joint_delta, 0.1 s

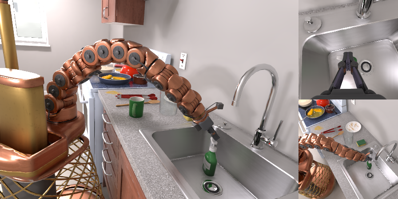R joints 85 17 2 17 43 10 114, 185 -768 929, 38 -57 -73, -83 -56 0, 0. Torso joints 556. Camera -641 -755 1339, 88 34 -33, 39 -92 9

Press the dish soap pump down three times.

R485504513502507495474501
